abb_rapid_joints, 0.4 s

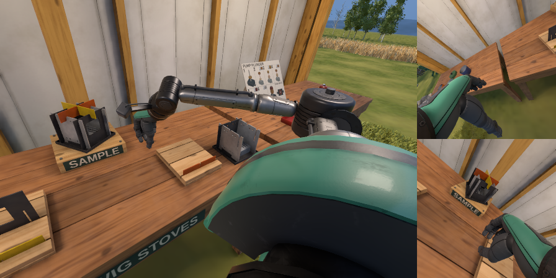R joints 65 90 -61 114 61 -59 48, 494 -422 161, 7 -1 -100, 96 -27 7, 24, tips 15 27 125, 21 67 126, 4 66 125, -13 66 122, -28 69 109. L joints 1 72 52 118 82 -105 14, 359 445 342, 0 0 -100, -100 -1 0, 96, tips 15 12 123, 21 -106 124, 4 -106 125, -13 -107 122, -28 -104 102. Torso joints 281. Base. Head -59 30. Camera 85 -77 507, 40 -74 -54, -85 -52 7
T_ROB_R: MoveAbsJ [65.0,90.0,-60.5,114.1,61.0,-59.1,47.9], vmax, fine, tool0;
T_ROB_R: g_MoveTo 24.4;
T_ROB_R: Set_thumb [15.4,27.2,124.8];
T_ROB_R: Set_index [21.1,66.8,125.8];
T_ROB_R: Set_middle [4.4,66.4,125.0];
T_ROB_R: Set_ring [-13.0,66.5,121.6];
T_ROB_R: Set_little [-27.5,69.0,109.3];
T_ROB_L: MoveAbsJ [1.3,72.3,51.5,117.6,82.1,-104.5,14.2], vmax, fine, tool0;
T_ROB_L: g_MoveTo 96.0;
T_ROB_L: Set_thumb [15.0,12.0,123.1];
T_ROB_L: Set_index [21.1,-105.7,124.2];
T_ROB_L: Set_middle [4.0,-106.2,125.3];
T_ROB_L: Set_ring [-12.5,-106.9,121.5];
T_ROB_L: Set_little [-28.1,-104.4,102.2];
Set_torso [281.2];
Set_base [0.0,0.0,0.0];
Set_head [-58.9,30.0];

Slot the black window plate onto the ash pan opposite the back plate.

T_ROB_R: MoveAbsJ [72.1,69.1,-64.3,114.0,49.1,-75.8,61.8], vmax, fine, tool0;
T_ROB_R: g_MoveTo 23.9;
T_ROB_R: Set_index [21.1,67.1,125.9];
T_ROB_R: Set_middle [3.7,65.7,125.3];
T_ROB_R: Set_ring [-12.9,66.4,121.6];
T_ROB_R: Set_little [-27.8,69.2,109.4];
T_ROB_L: MoveAbsJ [1.5,72.5,51.6,117.4,82.2,-104.6,14.2], vmax, fine, tool0;
Set_torso [279.9];
Set_base [-0.1,-0.1,0.0];
